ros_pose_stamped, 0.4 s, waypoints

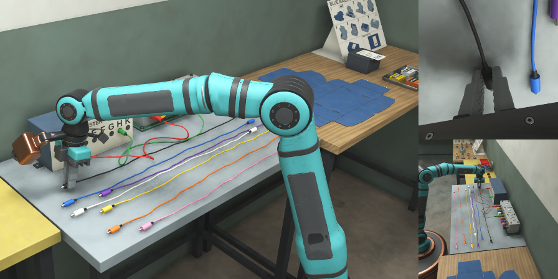R 770 245 25, 4 16 -99, -96 29 1, 12. Camera -126 1131 865, 41 -77 -49, -86 -50 6
pose: {position: {x: 0.7702, y: 0.2448, z: 0.0248}, orientation: {x: -0.594, y: 0.800, z: 0.053, w: 0.066}}
gripper: {position: 0.0124}

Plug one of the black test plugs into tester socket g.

pose: {position: {x: 0.7677, y: 0.2231, z: 0.0817}, orientation: {x: -0.463, y: 0.882, z: 0.041, w: 0.077}}
gripper: {position: 0.0004}
